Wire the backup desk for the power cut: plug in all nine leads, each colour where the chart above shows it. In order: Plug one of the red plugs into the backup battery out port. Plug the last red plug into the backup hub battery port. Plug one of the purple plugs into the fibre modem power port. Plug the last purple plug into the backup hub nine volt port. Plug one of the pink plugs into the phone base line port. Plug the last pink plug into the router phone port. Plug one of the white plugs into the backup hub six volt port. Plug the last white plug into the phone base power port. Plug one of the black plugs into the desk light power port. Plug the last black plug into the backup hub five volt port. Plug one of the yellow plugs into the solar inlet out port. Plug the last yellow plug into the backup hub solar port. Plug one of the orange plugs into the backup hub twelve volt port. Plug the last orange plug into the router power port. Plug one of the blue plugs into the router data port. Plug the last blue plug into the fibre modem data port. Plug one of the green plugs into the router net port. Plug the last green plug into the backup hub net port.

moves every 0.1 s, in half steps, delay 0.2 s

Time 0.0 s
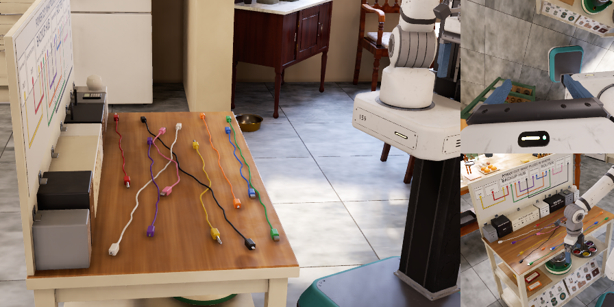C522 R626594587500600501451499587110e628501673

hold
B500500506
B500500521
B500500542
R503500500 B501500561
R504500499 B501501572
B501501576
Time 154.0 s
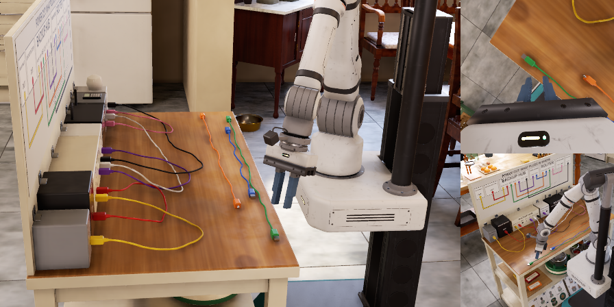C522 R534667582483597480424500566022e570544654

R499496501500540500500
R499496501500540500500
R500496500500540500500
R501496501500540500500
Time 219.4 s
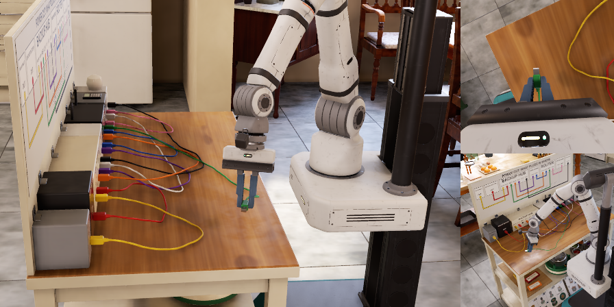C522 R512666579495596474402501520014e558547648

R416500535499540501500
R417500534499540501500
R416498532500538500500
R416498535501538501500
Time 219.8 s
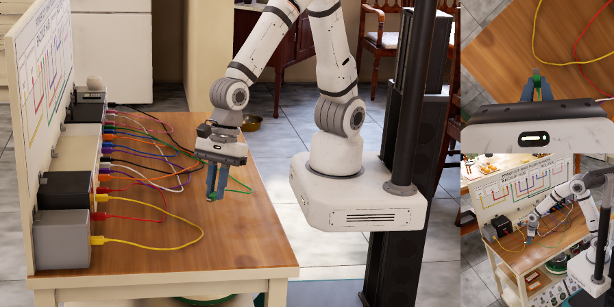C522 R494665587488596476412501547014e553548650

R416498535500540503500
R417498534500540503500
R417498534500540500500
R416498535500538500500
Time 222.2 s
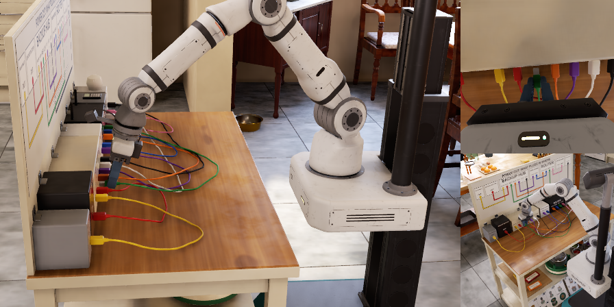C522 R433671611473596496487500599014e521564647

R473498497
R476500497500500503500
R479500497
R487500498
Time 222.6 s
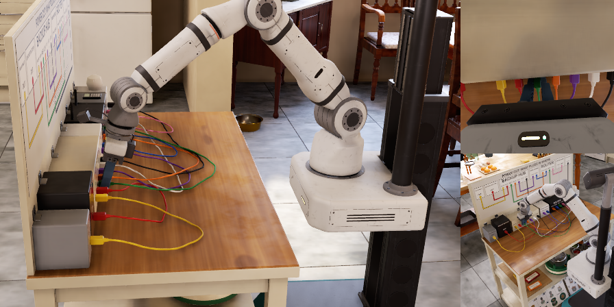C522 R429671611474596497487500599014e518567646

R493500498
R497500500
R503500500
R506500500
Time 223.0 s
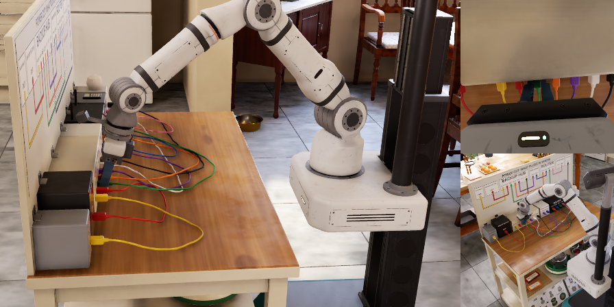C522 R429671611473596497487500599014e517567646

hold
R506498500
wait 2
R506498500501500499510
R506498500501500499508
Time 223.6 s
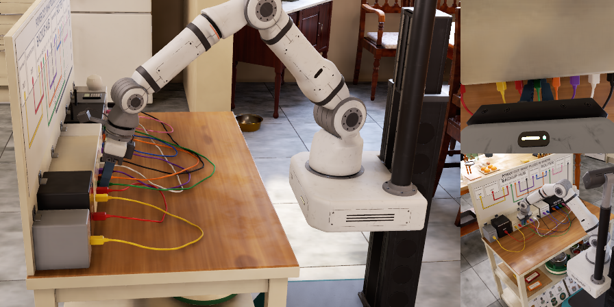C522 R429671611472596497487500599014e518567646

hold
hold
R503492500
R507478502
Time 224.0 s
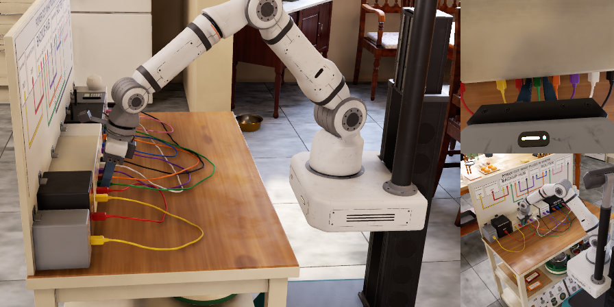C522 R430671611472596497487499599022e518567646

R510468502
R513470502
R524470506499500499540
R543460512500500500540
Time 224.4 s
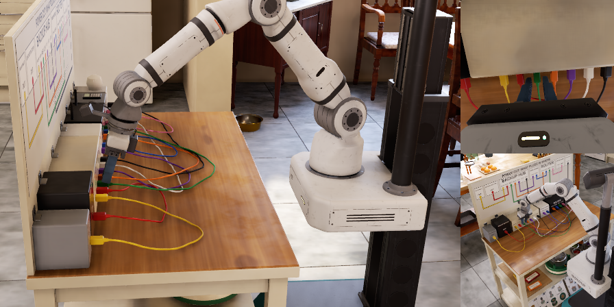C522 R431666611472596497487499599022e521565647

R564452518500500500540
R581452524500500500540
R589456527500500500535
R592456530
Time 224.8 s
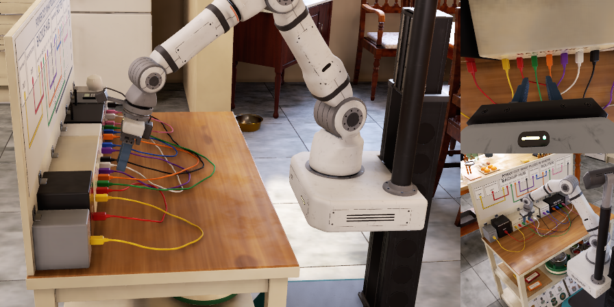C522 R442658614472596497487500599040e529558651

R591458529
R588460529
R575468524
R553476517
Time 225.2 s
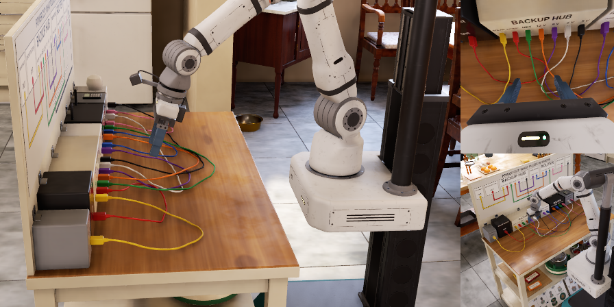C522 R461649620472596497487500599070e547548658

R529488509
R511494503
R503498500
R500500500
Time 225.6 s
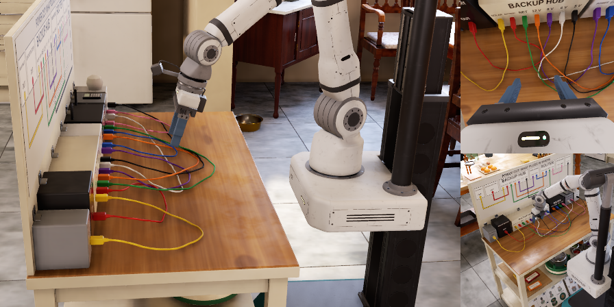C522 R471644623472596497487500599070e558544664

hold
hold
hold
hold
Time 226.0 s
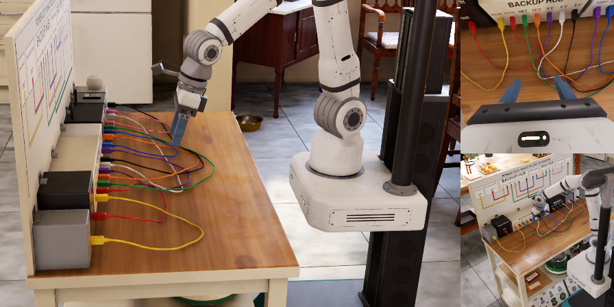C522 R471644623472596497487500599070e559544664

hold
hold
hold
hold
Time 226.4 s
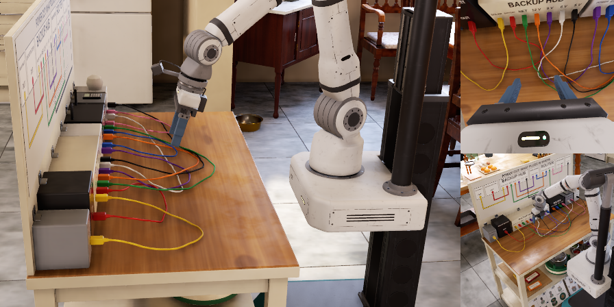C522 R471644623472596497487500599070e559544664

done
